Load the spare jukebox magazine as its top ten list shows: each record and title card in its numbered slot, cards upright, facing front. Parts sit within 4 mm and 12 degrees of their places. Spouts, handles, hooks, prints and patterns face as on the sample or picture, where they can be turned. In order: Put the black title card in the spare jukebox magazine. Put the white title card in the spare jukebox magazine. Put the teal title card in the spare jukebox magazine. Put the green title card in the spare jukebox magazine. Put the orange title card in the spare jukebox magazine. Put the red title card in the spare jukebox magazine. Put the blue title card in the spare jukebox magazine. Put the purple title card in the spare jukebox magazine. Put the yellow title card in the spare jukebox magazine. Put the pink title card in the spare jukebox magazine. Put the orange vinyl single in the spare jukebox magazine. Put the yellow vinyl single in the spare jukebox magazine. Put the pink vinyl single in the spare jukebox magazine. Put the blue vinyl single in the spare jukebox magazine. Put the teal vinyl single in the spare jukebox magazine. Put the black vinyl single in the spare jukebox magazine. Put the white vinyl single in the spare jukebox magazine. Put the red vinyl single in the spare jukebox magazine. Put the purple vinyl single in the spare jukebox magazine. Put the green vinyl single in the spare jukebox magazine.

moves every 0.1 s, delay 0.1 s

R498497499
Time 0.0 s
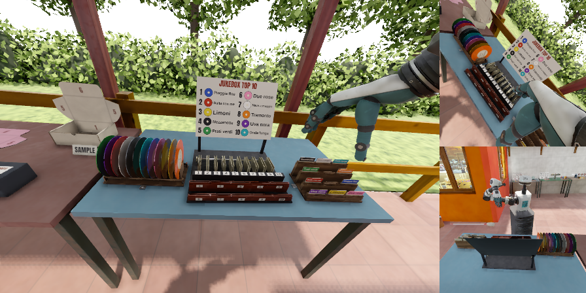C532 R564528322500600500458500591096t515488623i521606624m504606625r487607622l472604602e623529258 E475521

R498495499e500501503
R499490498e501495501
R499483497501500500500e502487498
R499476497e502475492
R499471498e500460483
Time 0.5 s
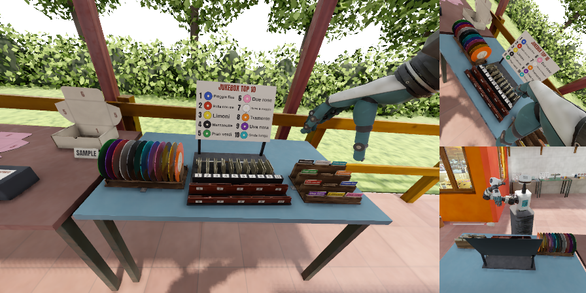C531 R564528323500600500458499591096t515488623i521606624m504606625r487607622l472604602e622529258 E475521

R498467499e498450476
R498468499e498456483
R497472499e501468494
R498473500e502472497
R498474501e501472497
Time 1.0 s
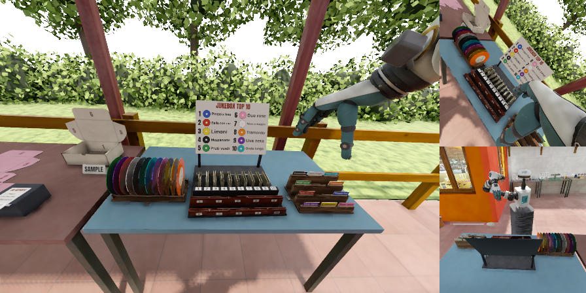C528 R561529330500600500458499591096t515488623i521606624m504606625r487607622l472604602e618522255 E475521

R498473501e501470496
R497475500e502473499
R498473500e500470496
R498475500e501475499
R498475501e501474498
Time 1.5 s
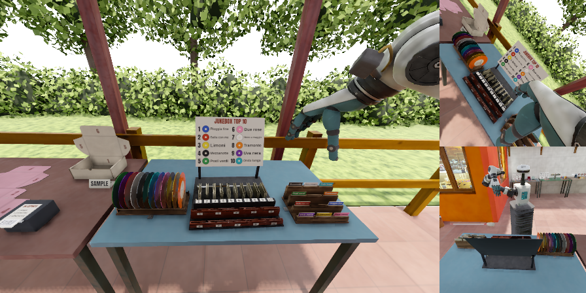C526 R558531335500600501458499591096t515488623i521606624m504606625r487607622l472604602e615518257 E475521

R497477501e502476501
R497475501e500473499
R497475501e500473499
R498476501e501475500
R498480501e503482504
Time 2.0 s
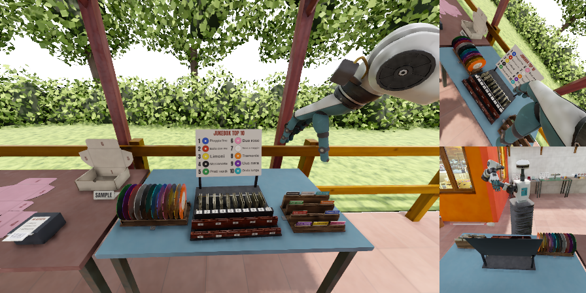C524 R556532340500600500458499591096t515488623i521606624m504606625r487607622l472604602e612515259 E475521

R498485501e507492510
R497491501e508500511
R498496501499500500500e505503509
Re502504505
hold
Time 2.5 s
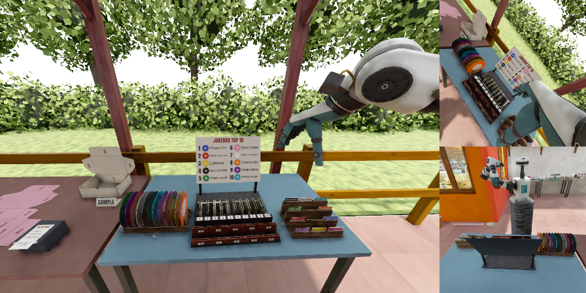C523 R555535342500600500458500591096t515488623i521606624m504606625r487607622l472604602e613517263 E475521

R497497500
hold
hold
Rr500498500
Ri501500500m501500500r500475500l501490505
Ri502500500m502500500r501445484l504460505
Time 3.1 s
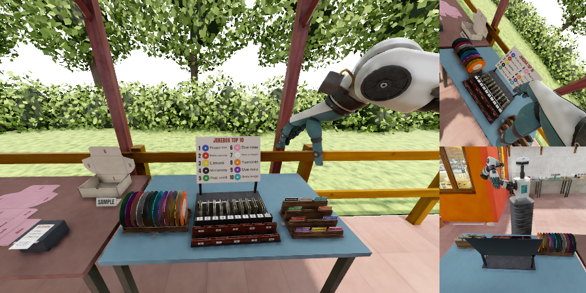C523 R555535342500600500458500591096t515488623i521606624m504606625r487606622l472604602e613516262 E475521

R498497500i502500500r502442458l507438483
Rr502464448l506450456
Rr501489463l503478457
Rr501499485l500498478
Rr501500496l501500494
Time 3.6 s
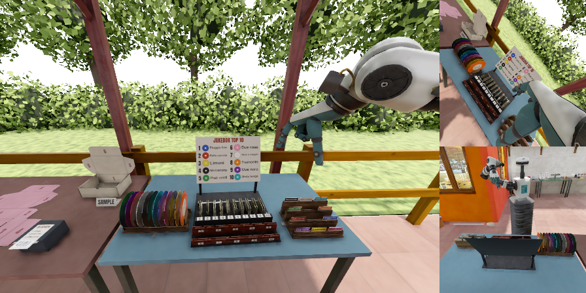C523 R555535342500600500458500591096t515488623i523606624m506606625r490540570l479538569e612516262 E475521

Rl501500498
Rr500500499l501500498 B497498502
Rl500500498 B493494506
Rl500500498 B489489510
B485485513
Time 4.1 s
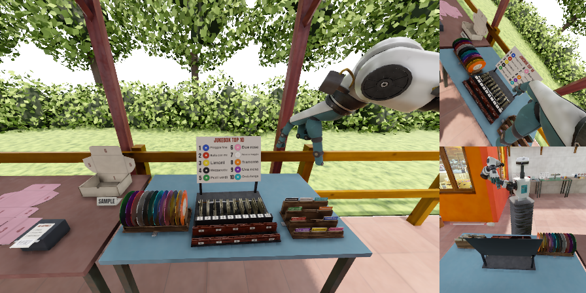C523 R555535342500600499458501591096t515488623i523606624m506606625r490540566l479538562e614516262 E475521

B480481516
Rl500501499 B476478520
B473475523
B471473525
B470471526
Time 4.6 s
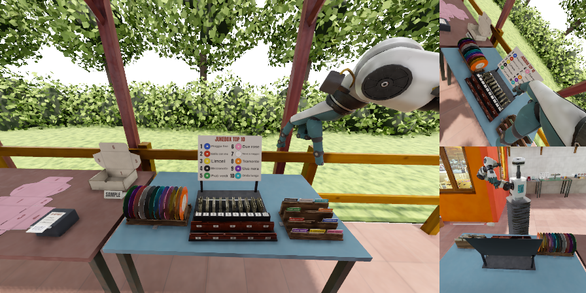C523 R555535342500600499458500591096t515488623i523606624m506606625r490540566l479539560e613516262 E475521

B468469527
B468468527
B468469527
B469470527
B470471526
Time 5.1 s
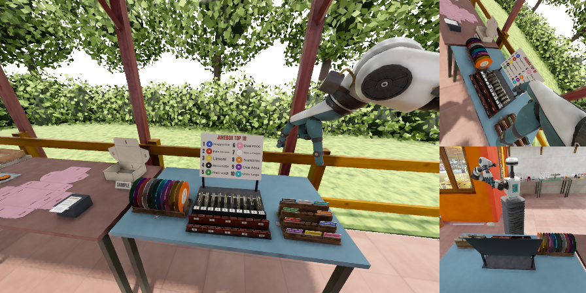C523 R555535342500600500458500591096t515488623i523606624m506606625r490540566l479539560e612516262 E475521

B471472525
B474475523
B477479520
B481482516
B485486513
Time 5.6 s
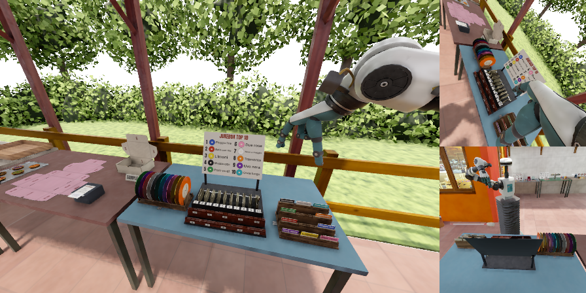C523 R554535342499600500458500591096t515488623i523606624m506606625r490540566l479539560e611516262 E475521

B489490509
B494494505
hold
hold
hold
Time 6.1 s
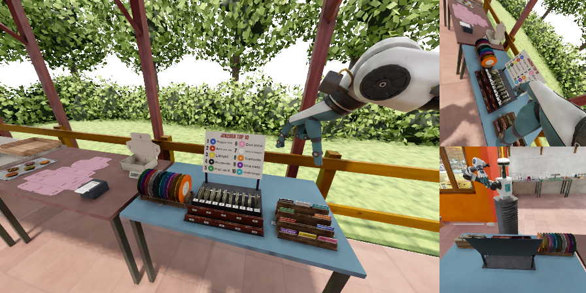C523 R554535342500600500458500591096t515488623i523606624m506606625r490540566l479539560e611515262 E475521

hold
hold
hold
hold
hold
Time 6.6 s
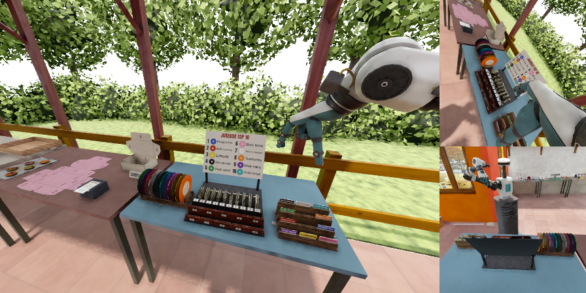C523 R555535342500600500458500591096t515488623i523606624m506606625r490540566l479539560e612516262 E475521

hold
E498506
E492526
E484555
E477577
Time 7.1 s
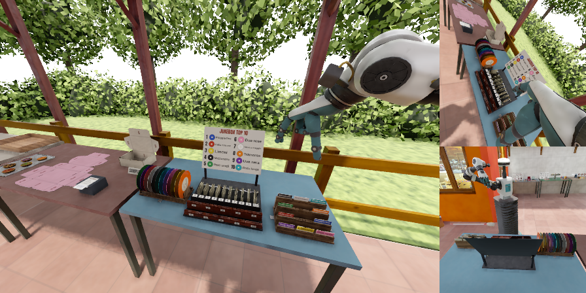C526 R553534343500600500456500590096t515488623i523606624m506606625r490540566l479539560e612515264 E474524

E476580
E482559
hold
hold
hold
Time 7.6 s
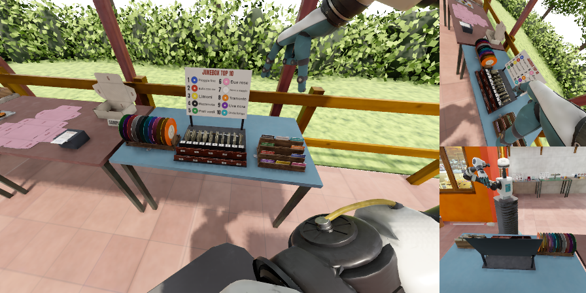C544 R541528352500600500448500585096t515488623i523606624m506606625r490540566l479539560e608509279 E469543

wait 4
R498498502
R499498506501500501500
R500498512502501501500
R502498519503502502500
R504499528504503503500
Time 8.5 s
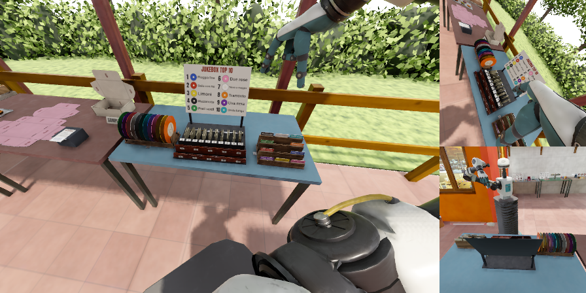C544 R541528354499600501448499585096t515488623i523606624m506606625r490540566l479539560e608510281 E468543

R506501535505504504500
R509504541505506504500
R511508546505507504500
R514513550505508505500
R516519553505510505500
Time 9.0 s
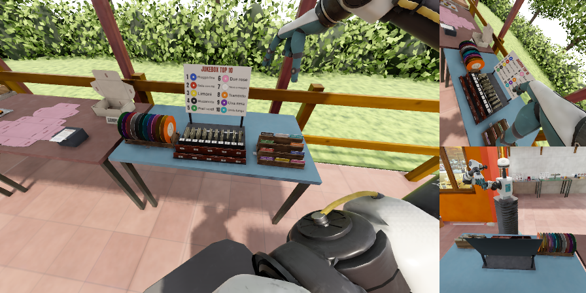C544 R545530372493599508455490589096t515488623i523606624m506606625r490540566l479539560e608520292 E468543

R519527555505512505500
R521534555504513504500
R522543553502514503500
R523550549501515501500e487544521
R523557543500515500500e485548519
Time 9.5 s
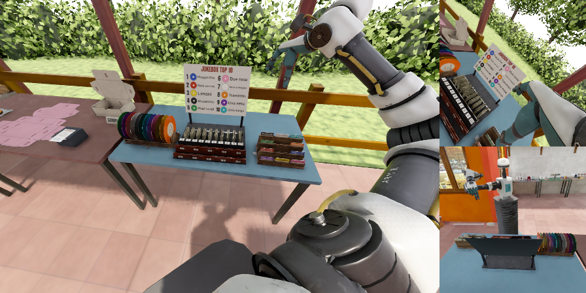C544 R555544397487598516474481595096t515488623i523606624m506606625r490540566l479539560e605543307 E468543

R522562537499515499500e482553517
R521566530497514498500
R518566523497514497500
R515566516496512497500
R513561510496511496500
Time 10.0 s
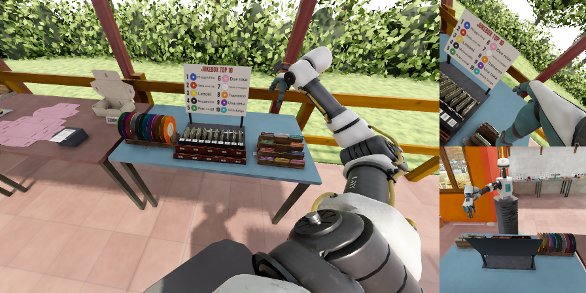C544 R566575415492599515497485599096t515488623i523606624m506606625r490540566l479539560e596566315 E468543

R511555505496509496500
R508547501496508496500
R506538499497506496500
R503527498498504497500
R502515498499502498500
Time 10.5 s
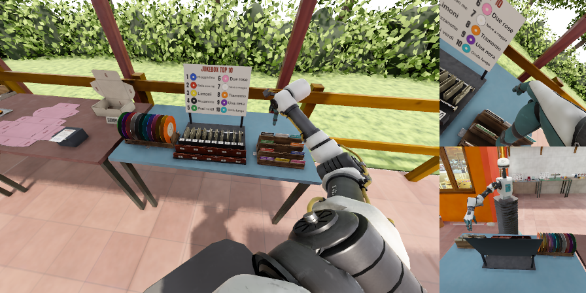C544 R572601418499600509511492599096t515488623i523606624m506606625r490540566l479539560e589581315 E468543

R501506498
R500500498
hold
hold
hold
hold
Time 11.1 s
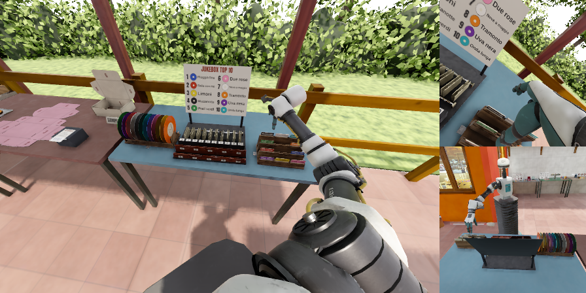C544 R572606418501600508512492599096t515488623i523606624m506606625r490540566l479539560e588584314 E468543

hold
R499497498
R499496497
hold
R499497498
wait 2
R500504505500501500500t500504501i500494501m500495500
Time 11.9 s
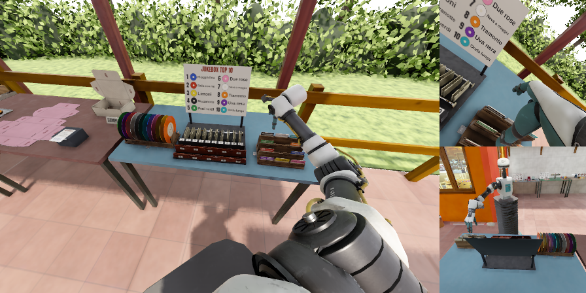C544 R572605417501600508512492599096t515488623i523606624m506606625r490540566l479539560e588583314 E468543

R501511510t500512501i500485501m500488500
R501518514t500512501i500486501m500488500
R501520513t500513500i501489500m500488500
R501521510t500512500i501489500m500488500
R501519506t500513500i500489500m500488500
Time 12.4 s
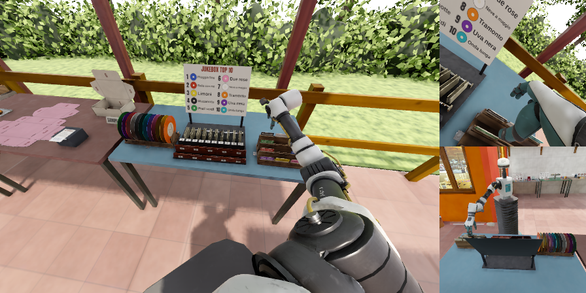C544 R573613423501600507513493599071t515503624i524588626m506591625r490540566l479539560e580588317 E468543

R501519503500500499500t500513500i500489500m500488500
R500517501t500511500i500488500m500488500
R499517500t500510500i500487500m501488500
R500514499t500509500i500487500m501488500
R499509499t500510500i500494500m500488500
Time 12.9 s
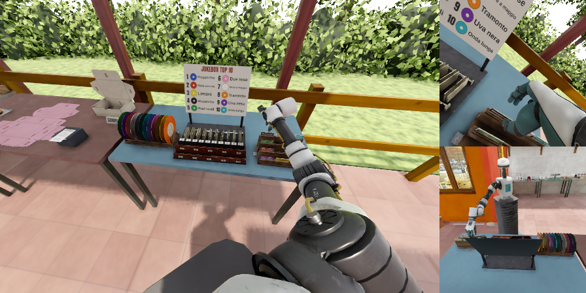C544 R573622425501600507513493599033t515521624i524568626m506571625r490540566l479539560e576592318 E468543

R500502498t500510500i500494500m500494500
R500498498t500504500m500495500
Rt500504500
Rt500503499i499497499m500497499
Rt500502500i500500499m500499500
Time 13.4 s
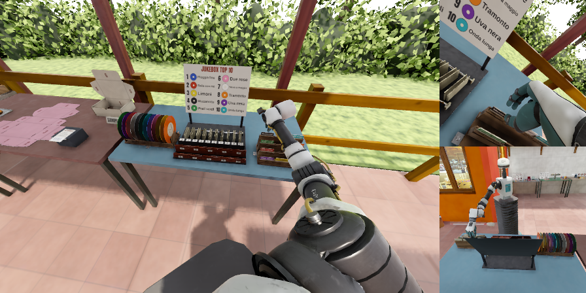C544 R573624425501600507513493599014t515531625i524560626m507561626r490540566l479539560e575593318 E468543

hold
Ri500501500m500501500
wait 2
R501505499
R502512500
R503518500
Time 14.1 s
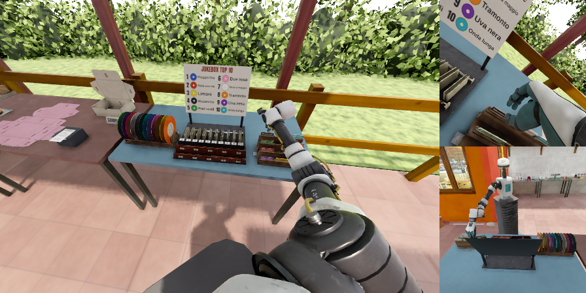C544 R574625425501600507513493599013t515532625i523560625m507561625r490540566l479539560e575593318 E468543

R502517500501499501500
R501516499
R500512498t500506500i500496500m500495500
R499506498
R499501499t500506500i500496500m500495500
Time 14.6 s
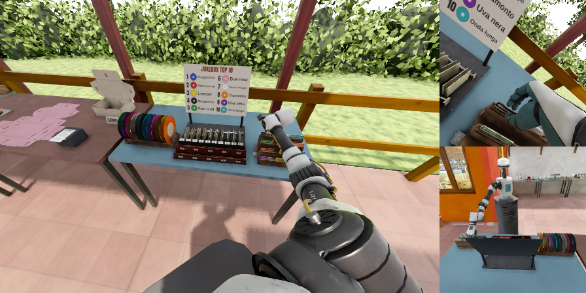C544 R574634425500600508512492599008t515535625i523558625m507558625r490540566l479539560e574595317 E468543

Rt500506500i500496500m500495500
Rt500505500i500496500m500495500
Rt500502500i500495500m500498500
Rt500505498i500499499m499498499
Rt501509497i499498499m499497498r500500499l500500499
